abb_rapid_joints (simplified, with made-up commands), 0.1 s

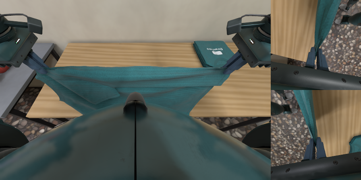R joints 129 77 -113 128 -78 94 -40, 346 -311 1163, 8 -1 -100, 100 0 8, 6. L joints 128 78 -111 128 102 -94 -40, 347 312 1163, 10 0 -100, -100 0 -10, 7. Torso joints 503. Base. Head 0 57. Camera 99 0 1417, 54 0 -84, 0 -100 0
T_ROB_R: MoveAbsJ [129.4,76.7,-113.2,127.9,-77.7,94.0,-39.9], v10, fine, tool0;
T_ROB_R: g_MoveTo 6.3;
T_ROB_L: MoveAbsJ [127.8,77.6,-111.1,128.0,101.9,-94.1,-40.4], v10, fine, tool0;
T_ROB_L: g_MoveTo 7.0;
Set_torso [503.1];
Set_base [0.0,0.0,0.0];
Set_head [0.0,57.3];

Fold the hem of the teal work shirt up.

T_ROB_R: MoveAbsJ [126.3,73.8,-114.3,124.2,-80.0,90.5,-41.3], v150, fine, tool0;
T_ROB_R: g_MoveTo 7.6;
T_ROB_L: MoveAbsJ [124.7,74.7,-112.2,124.3,99.5,-90.6,-41.8], v150, fine, tool0;
T_ROB_L: g_MoveTo 8.0;
Set_head [0.1,57.2];
